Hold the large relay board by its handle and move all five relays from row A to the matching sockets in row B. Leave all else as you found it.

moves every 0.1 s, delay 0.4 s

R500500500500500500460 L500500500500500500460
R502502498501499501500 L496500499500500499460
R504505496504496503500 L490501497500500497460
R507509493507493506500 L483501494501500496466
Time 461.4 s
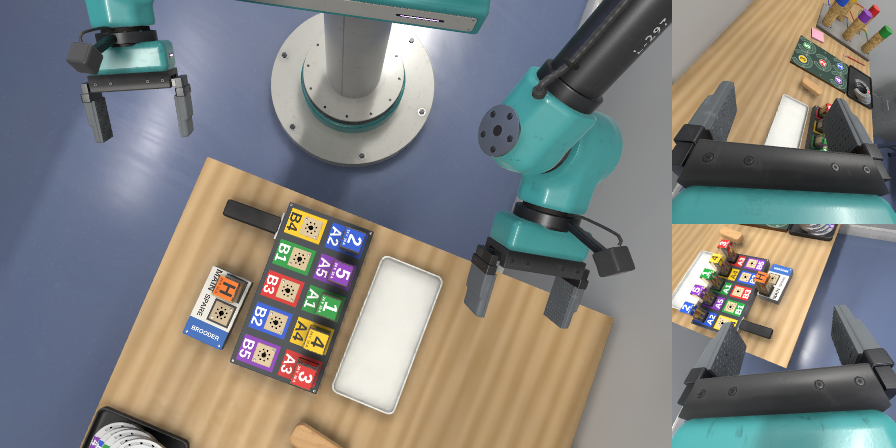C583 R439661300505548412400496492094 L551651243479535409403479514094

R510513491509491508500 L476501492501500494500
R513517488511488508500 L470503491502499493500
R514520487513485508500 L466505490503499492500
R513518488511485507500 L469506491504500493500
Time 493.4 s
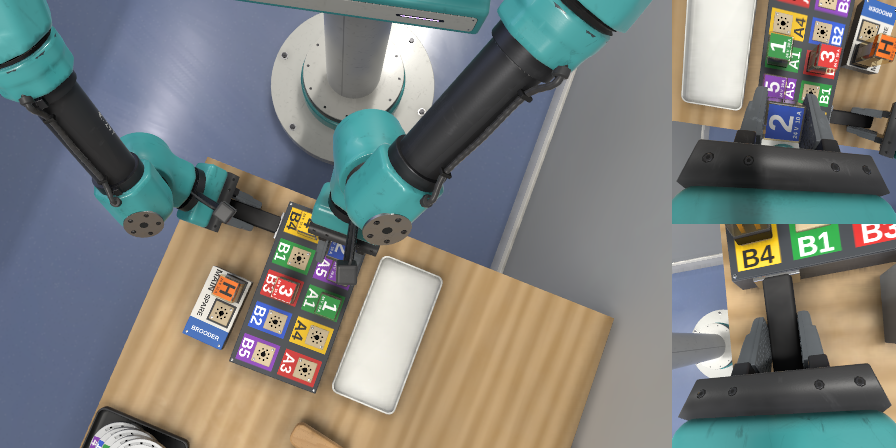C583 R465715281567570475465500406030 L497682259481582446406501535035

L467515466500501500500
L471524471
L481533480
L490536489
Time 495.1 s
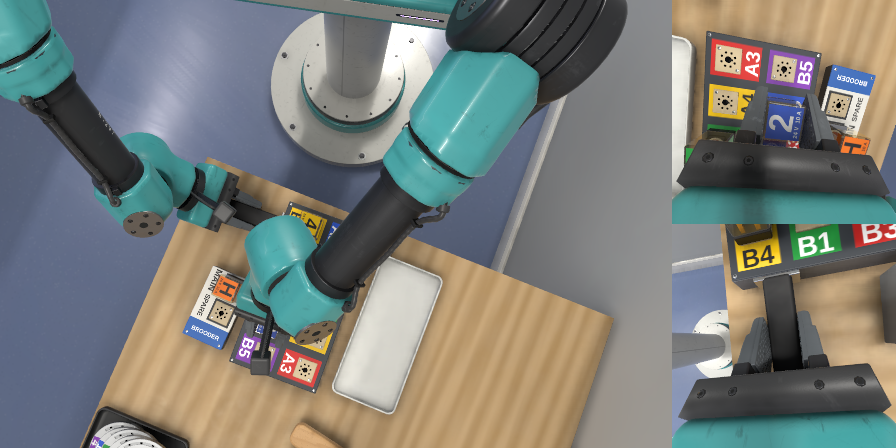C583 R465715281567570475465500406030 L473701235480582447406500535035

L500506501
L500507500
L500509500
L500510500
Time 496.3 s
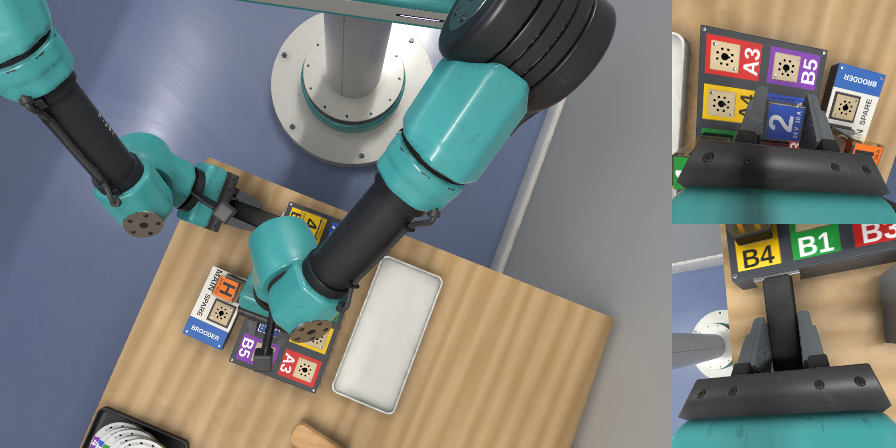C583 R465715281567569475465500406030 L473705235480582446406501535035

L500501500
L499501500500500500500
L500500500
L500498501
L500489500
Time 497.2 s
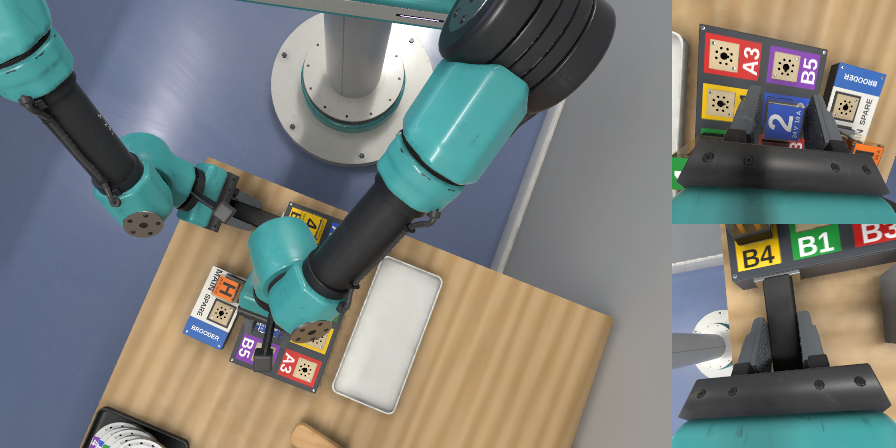C583 R465715281567569475465500406030 L473703235480582446406500535047

L532480510507500498503
L541492512508500498500
L542503513509500497500
L532515510507500497500
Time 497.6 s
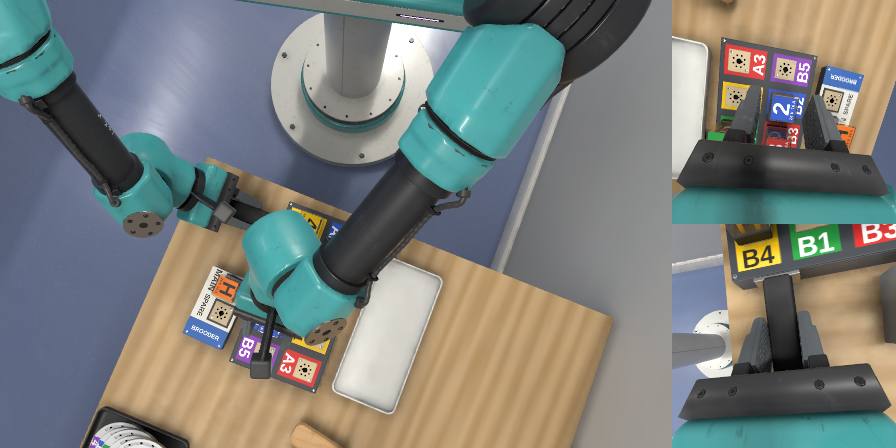C583 R465715281568569475465500406030 L477689236482584449406501535047

L518525506504500498500
L508533503
L502534501501500500500
L500527500
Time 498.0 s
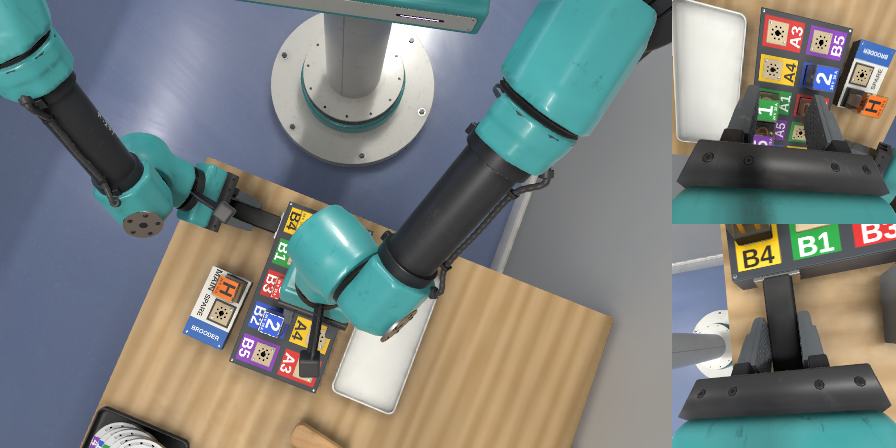C583 R465715281568569475465500406030 L493689241485590459406500535050

L500519499
L500510500
hold
hold
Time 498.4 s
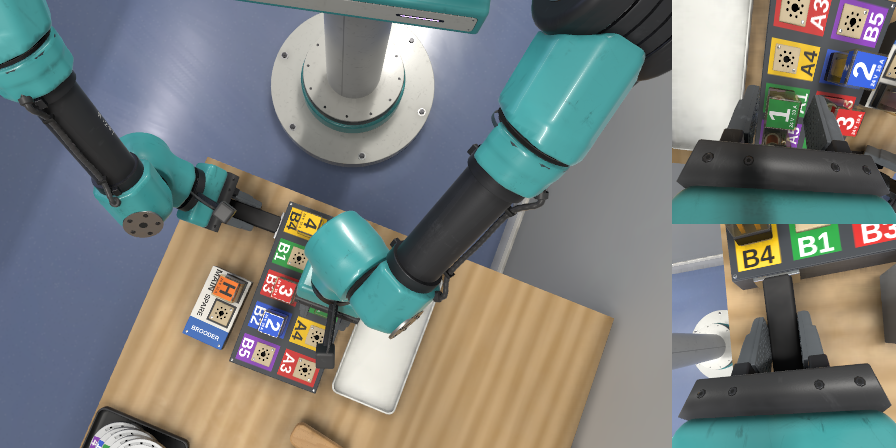C583 R465715281568569475465500406030 L495703242485591461406500535050

hold
L500500499500500500460
L500500499500500500460
L500500500500500500460
L500500500500500500464
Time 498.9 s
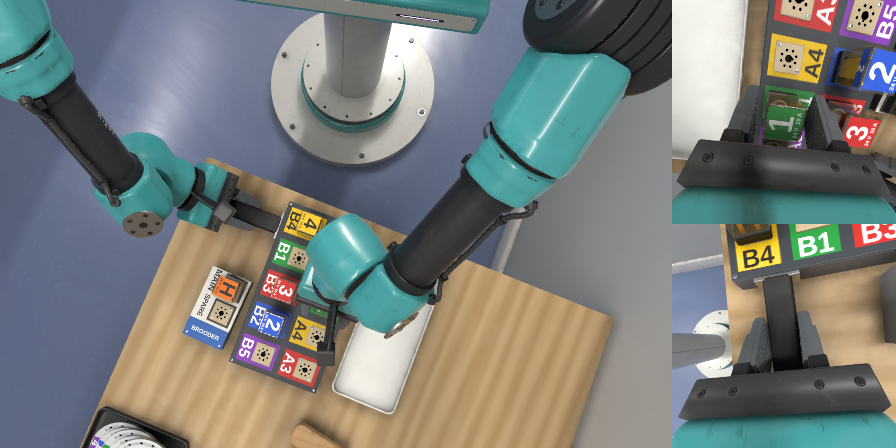C583 R465715281568569475465500406030 L495705242485591461406500535050

hold
hold
R500500500500500500500 L500498500501500501500
R500500500502500499500 L501495500502500504500
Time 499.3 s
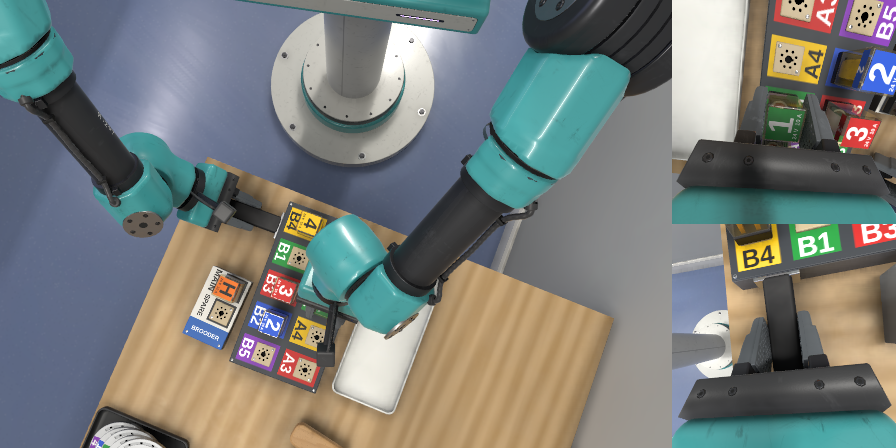C583 R465715281568569475465500406030 L495705242485591461406500535035

L500494501500500501500
R501500500 L497495502496500492500
R500500500502500500500 L497496501
L501496500502500505500
R501501500 L503496500
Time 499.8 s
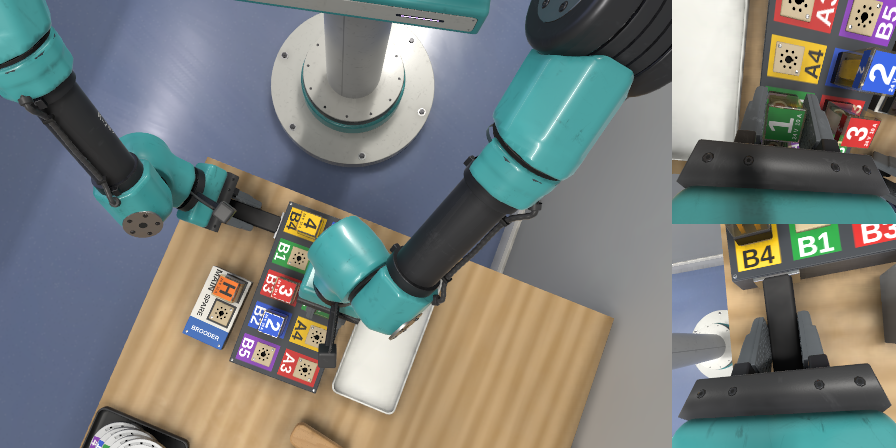C583 R465715281568569475465501406030 L496705242483591462406497535035

L499496501498500495500
L496496501498500493500
L500496500502500505500
hold
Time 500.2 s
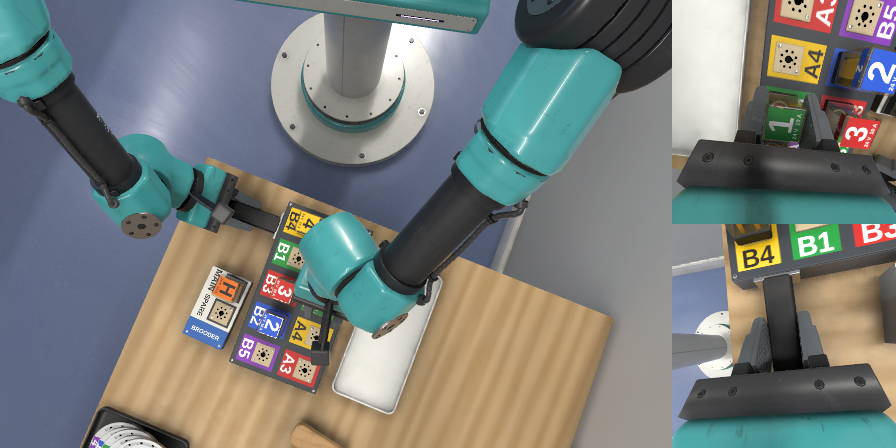C583 R465715281568569476466502406030 L496704242485591461406499535035

L499496501498500495500
L497496501497500493500
R500500500 L501496500502500505500
L503496500503500507500
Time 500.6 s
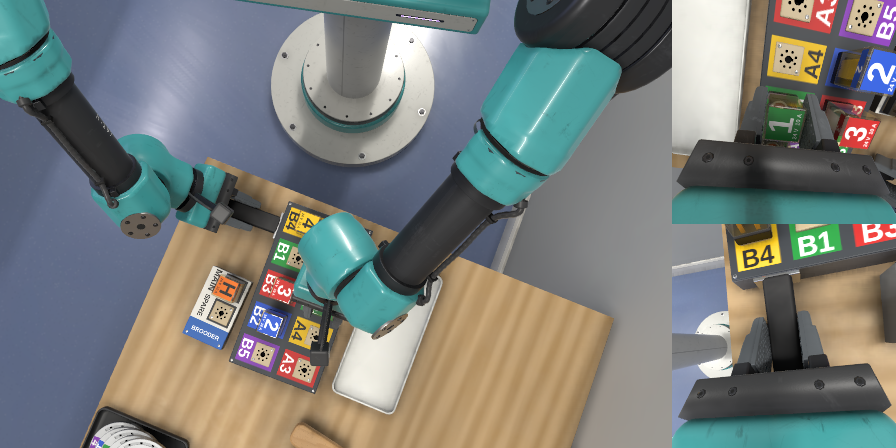C583 R465715281569569476466502406030 L496704242484591461406499534035

R501500500 L499497501498500495500
hold
L501496500502500505500
hold
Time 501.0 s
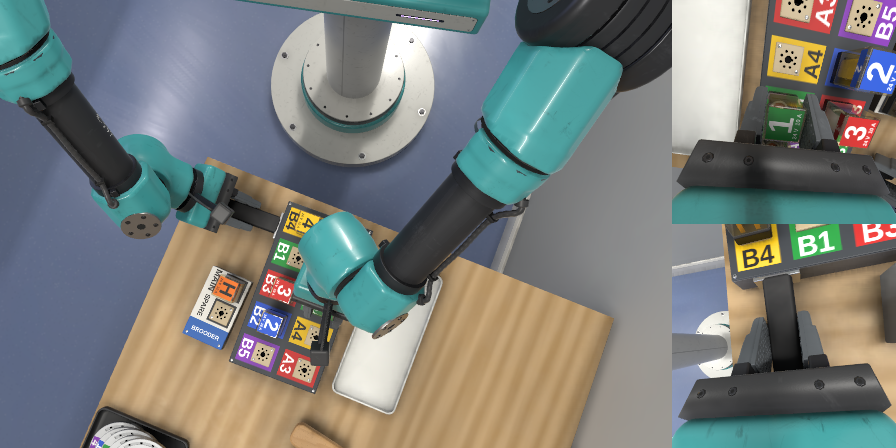C583 R465715281569569476466502406030 L496704242484591461406499534035

L498497502498500495500
L496497502497500493500
L500497500502500505500
R501500500 L503497500
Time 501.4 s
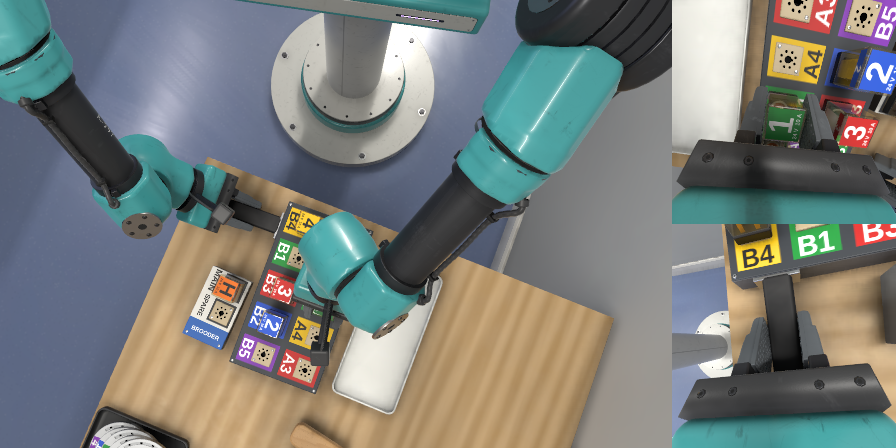C583 R465715281569569476466502406030 L496703242485591461406499534035

L499497501498500495500
L497497502497500493500
R500500500 L501497500502500505500
L503497499503500507500
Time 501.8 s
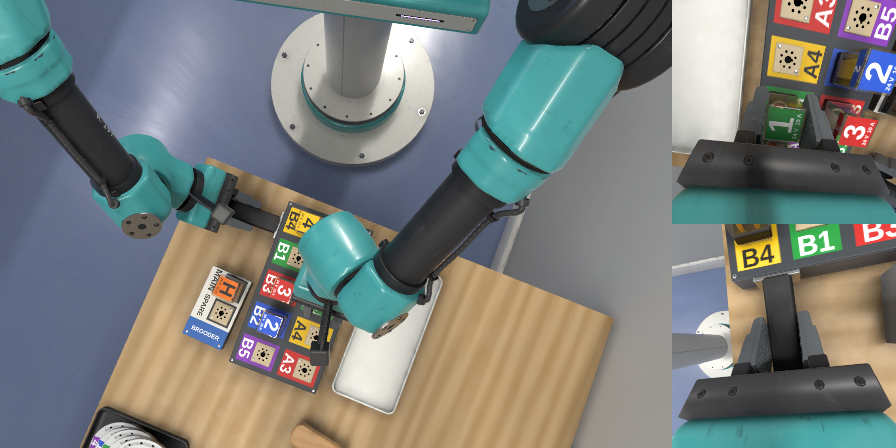C583 R465715281569569476466502406030 L496703242485591461406499535035

R501500500 L499497501498500495500
L496497502497500493500
L500497500502500505500
L503498500503500507500
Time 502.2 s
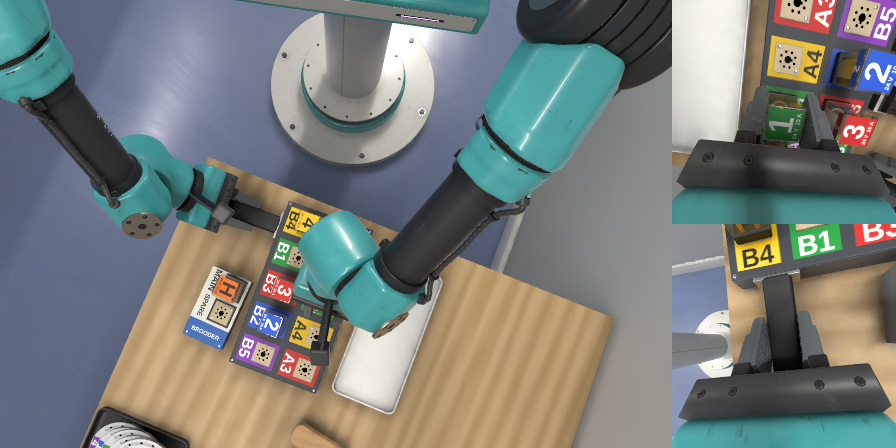C583 R465715281568569476466502406030 L496703242484591461406498534035

L499498501498500495500
L496497502496500491500
L499497500500500501500
L503498500503500506500
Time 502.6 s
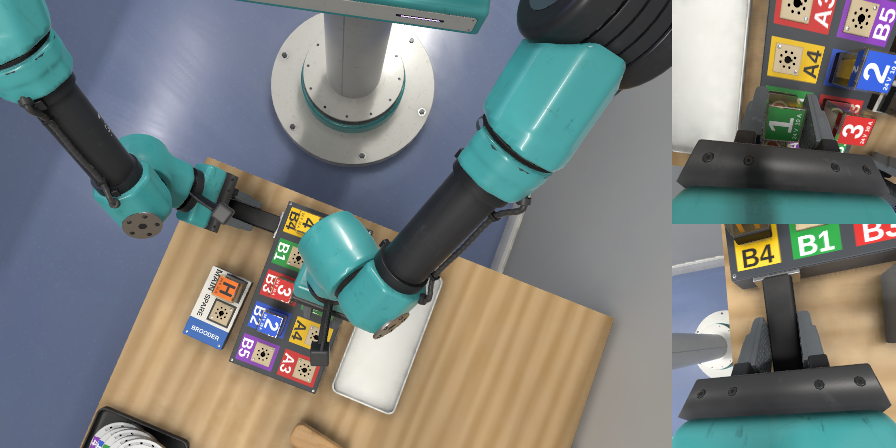C583 R465715281568569476465502406030 L496703242484591461406498535035

L502500500502500504500
L500501500
hold
hold
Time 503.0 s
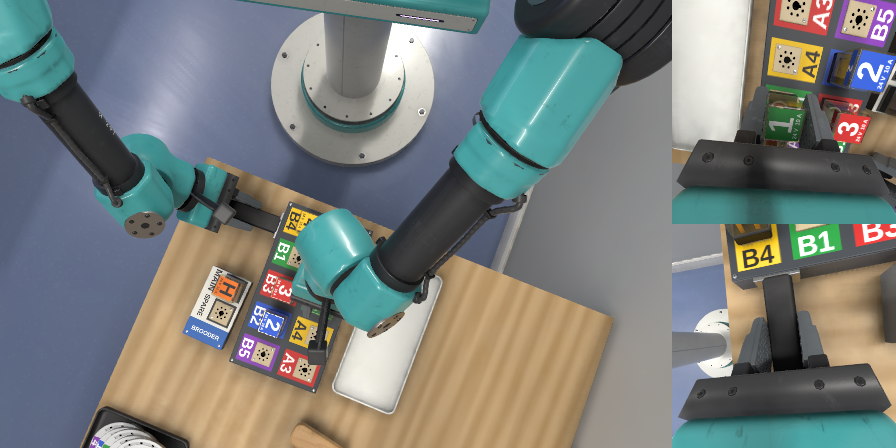C583 R465715281567570476465501406030 L495702242487591460406502534035

L500498500
L500495500
L499486501500499500500
L499478502500496500500
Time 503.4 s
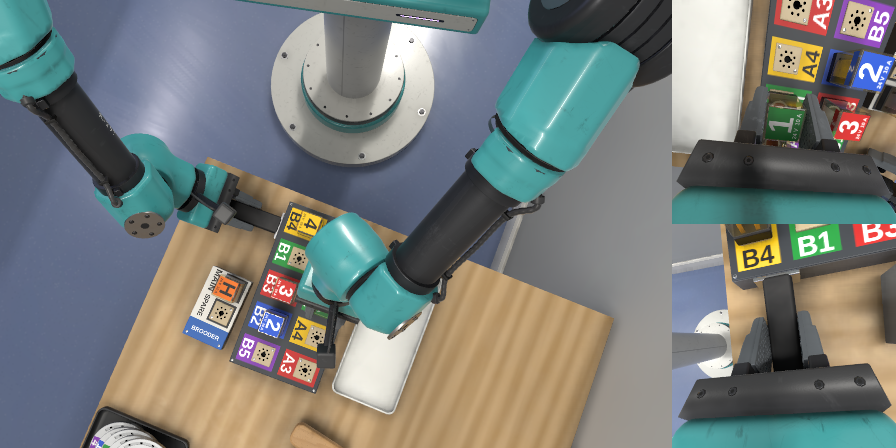C583 R465715281567570476465501406030 L495702242485591461406500535034

L498472505500488500500
L497473508500481500500
L495477510500475500500
L495484512500470500500
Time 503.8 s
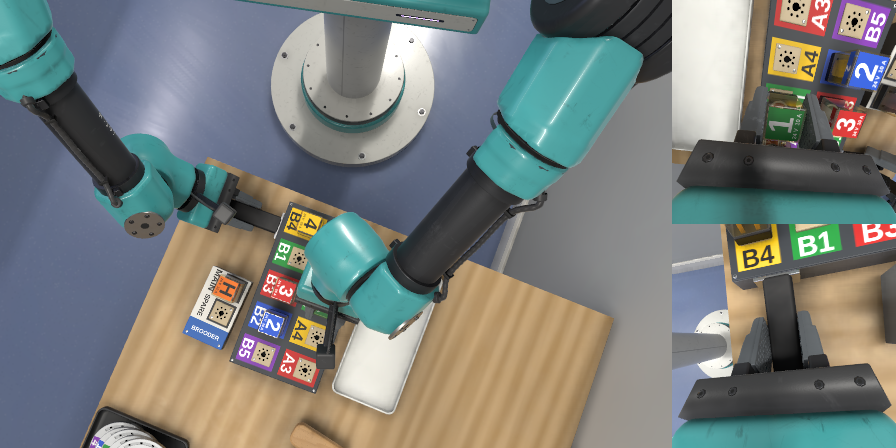C583 R465715281568570476465501406030 L495698242486591460406500533034

L494491514500468500500
L494495515500467500500
L493498515500467499500
L493500515501467499500
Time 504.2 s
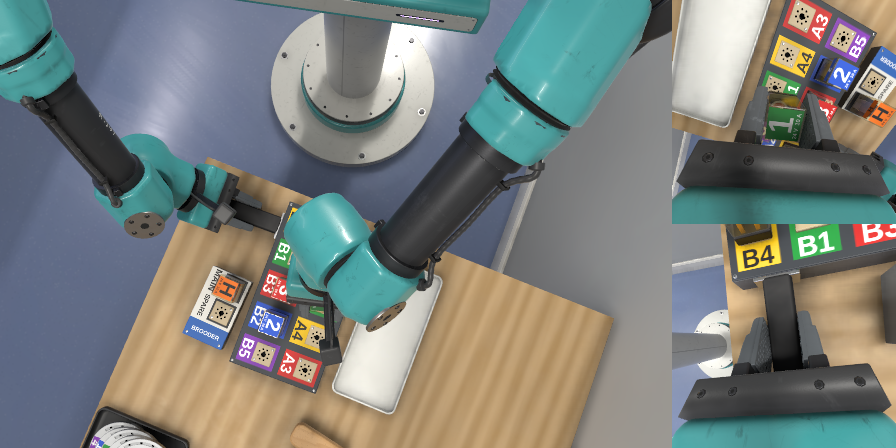C583 R465715281568570476465501406030 L494687246498591458400499503034

L494503515501467500500
L494506515500468500500
L493510516500467500500
L492516516500468500500
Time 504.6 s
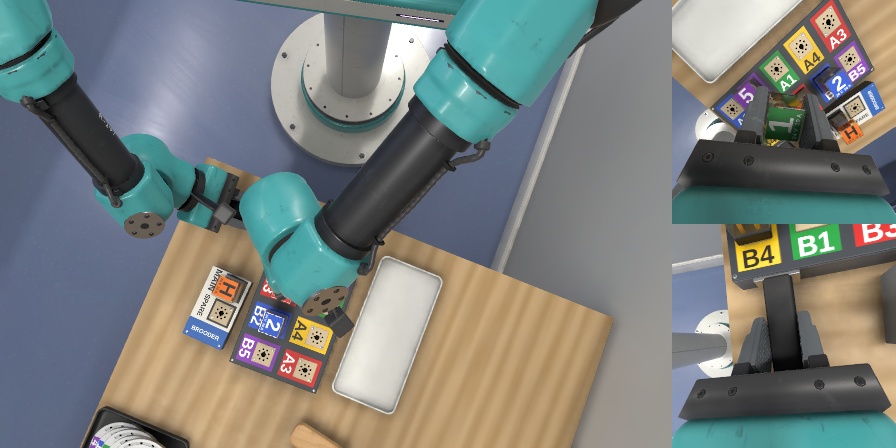C583 R465715281568570476465501406030 L491685252519591462411500455034

L494522513500474500500
L496527510500481500500
L498524505500489500500
L499519502
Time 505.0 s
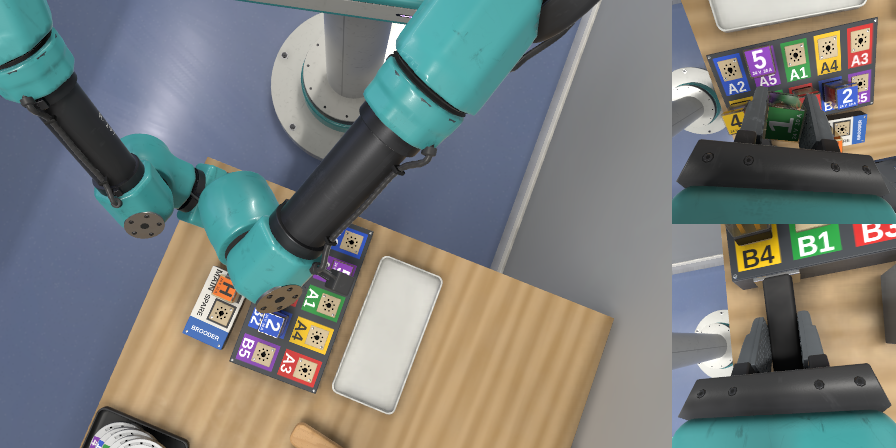C583 R465715281568570476465501406030 L488688259534591475443500418034

L500510500
hold
hold
hold
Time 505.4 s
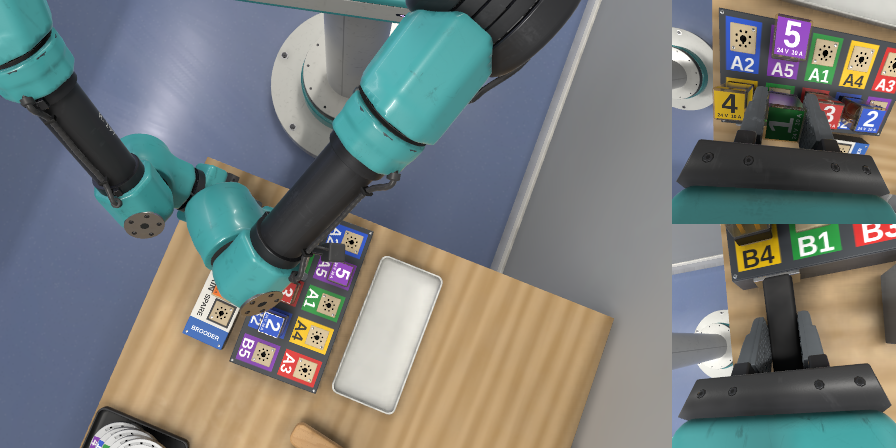C583 R465715281568570476465501406030 L487699263540590485464500407034

L500500500500499500500
L500502500501499500500
L500503500
L500504500
L500504500
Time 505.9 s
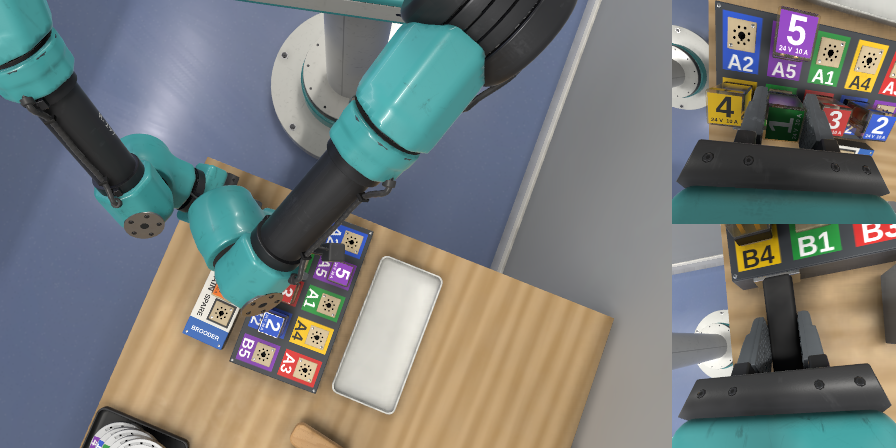C583 R465715281568570476465501406030 L487700263540590485465499406034

L500505500
L500505500
L500505500
L500507500
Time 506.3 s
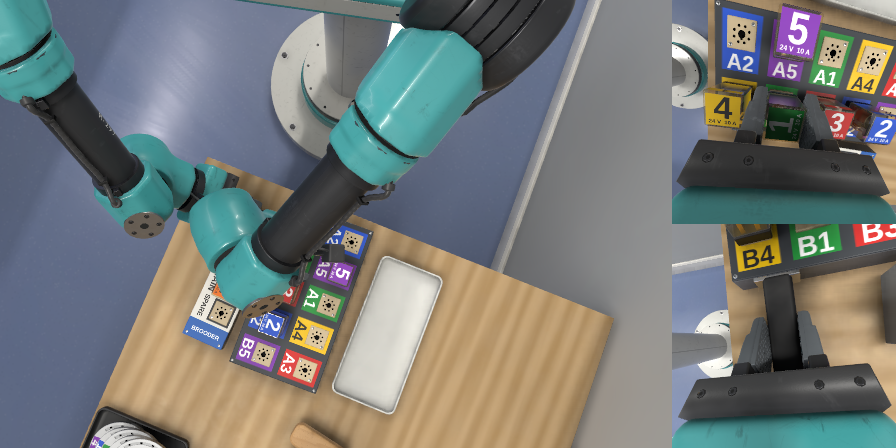C583 R465715281568570476465501406030 L487702263540591486465500406034

L500508500
L500508500
L500510500
L500511500
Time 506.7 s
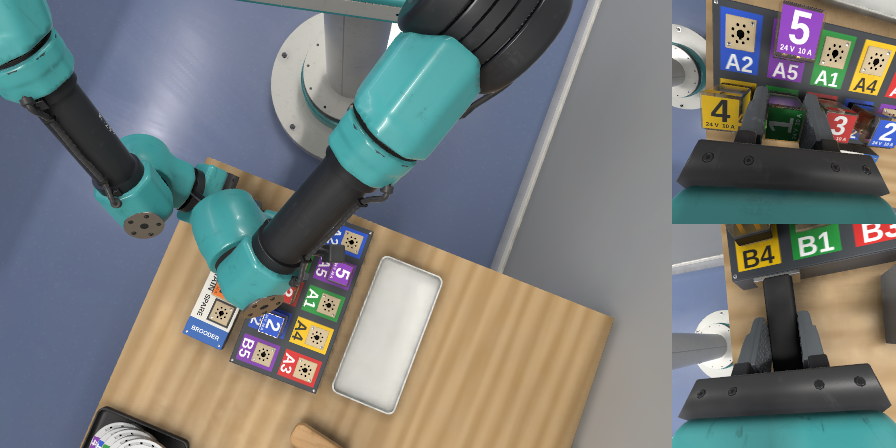C583 R465715281568569476465502406030 L487703263540591486465500406034

L500513500
L500513500
L500511500
hold
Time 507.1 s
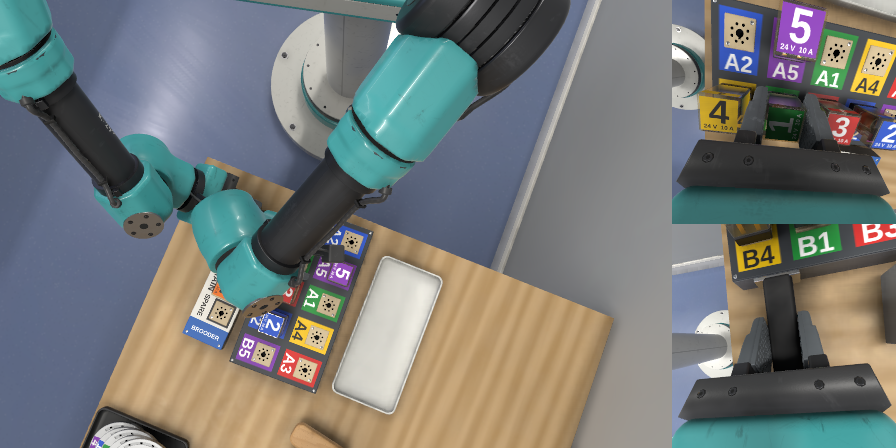C583 R465715281568569476465502406030 L487704263540590486465501406034

hold
L500505500
L500502500500500501510
L500501500500500501507
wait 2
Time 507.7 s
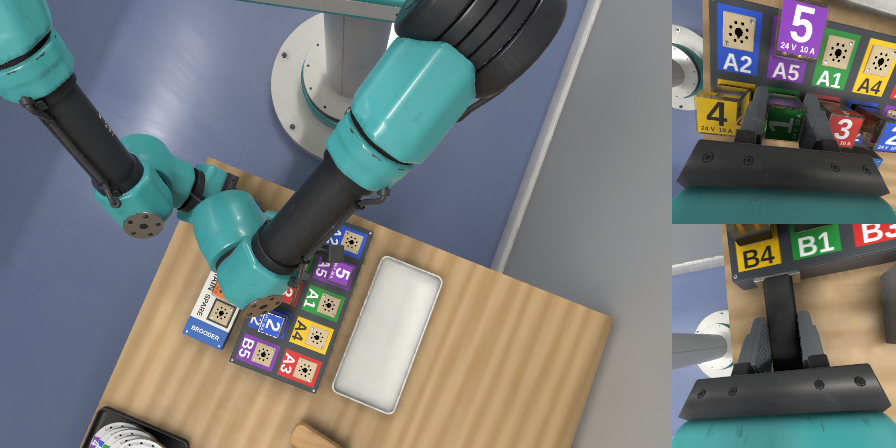C583 R465715281568569476465502406030 L487705263540590485465500406034

L500498500
L500490500
L501481500
L506471498500500499500
L513466495499500498508
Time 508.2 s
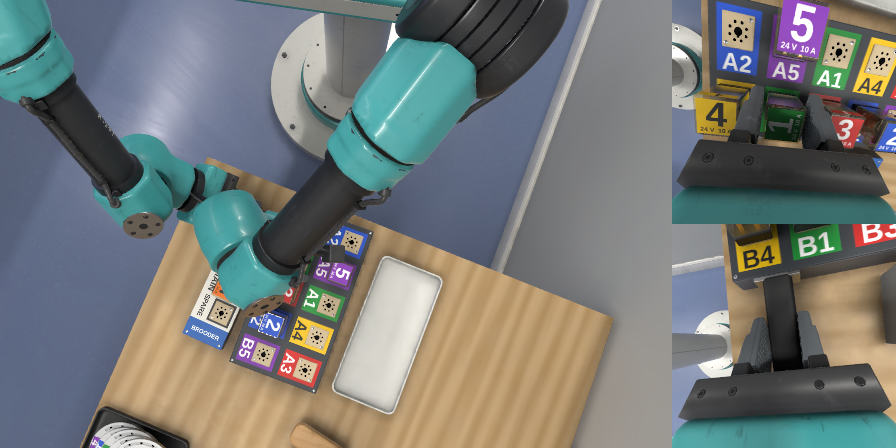C583 R465715281568569476465502406030 L487705263540591485465500406041

L523473491499500497500
L530486489499500496500
L531503488498500495500
L527516490498500496500
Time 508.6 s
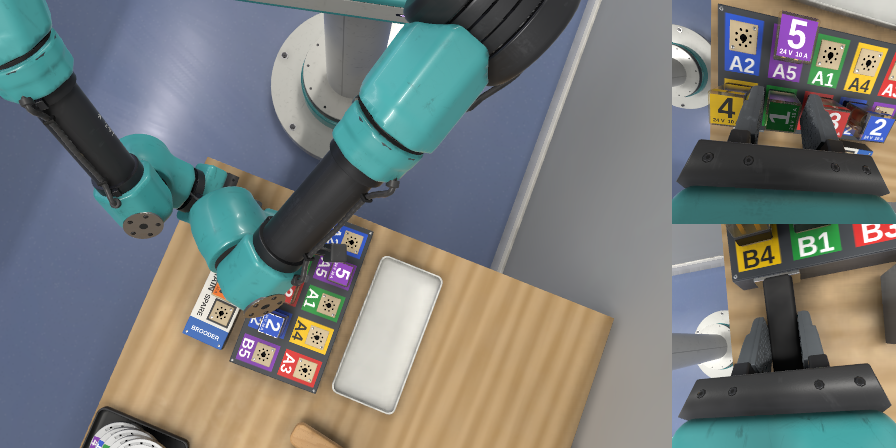C583 R465715281568569476465502406030 L489696262540590485465500406041

L517526494
L507529497
L501525499500500499500
L500517500
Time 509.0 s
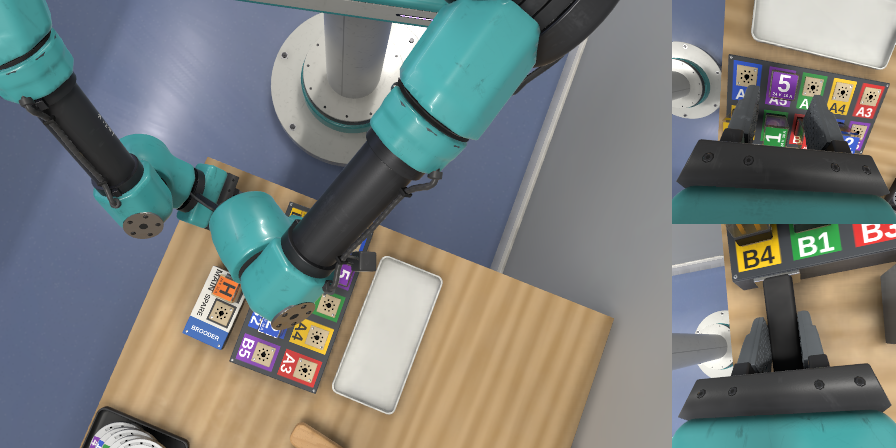C583 R465715281568569476465502406030 L501692257545587483465500406049

L500509500
hold
hold
hold
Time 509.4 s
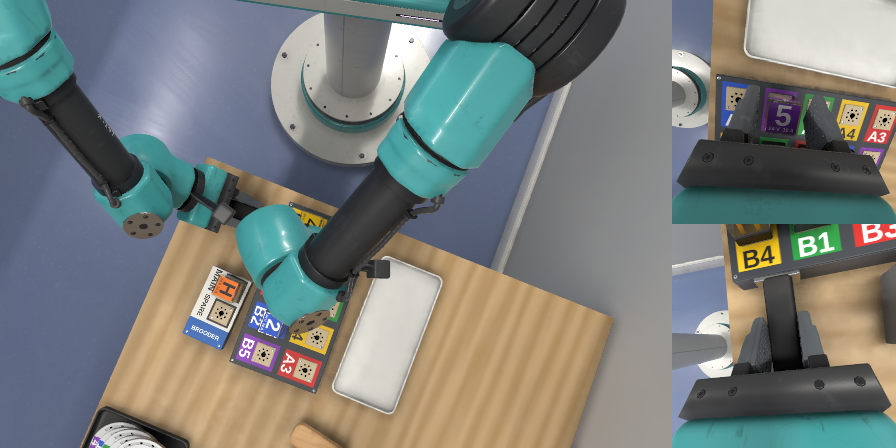C583 R465715281568569476465502406030 L504703256547587483465500406049

L500500500500500500460
L500500500500500500460
L500500500500500500460
L500500500500500500464
hold
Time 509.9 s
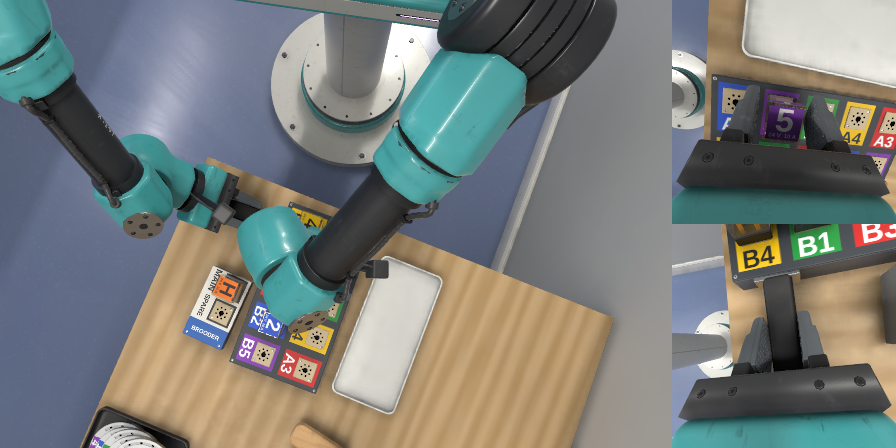C583 R465715281568569476465502406030 L504705256547587483465500406049

hold
R500500500501500500500 L500498500500500502500
R500500500500500500500 L501496499501500504500
L500494500500500501500
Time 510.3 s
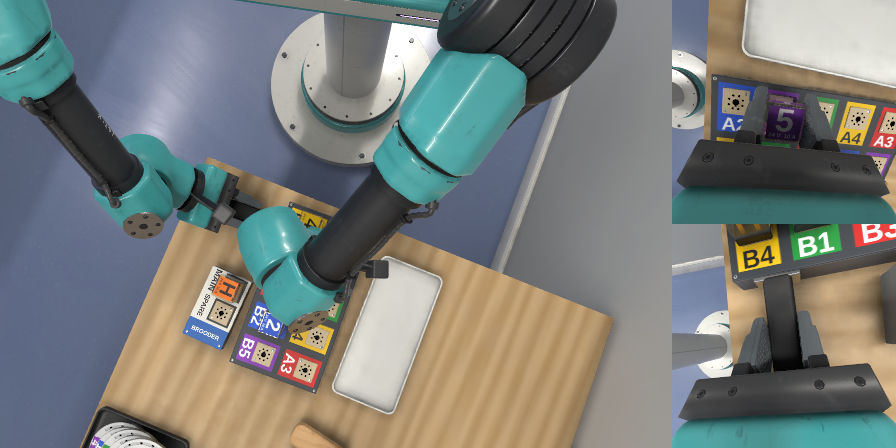C583 R465715281568569476465502406030 L504705256547587483465500406035

L497493501497500491500
R499500500500500501500 L496495501497500492500
L501497499502500505500
L502497499502500507500
L498496501498500495500
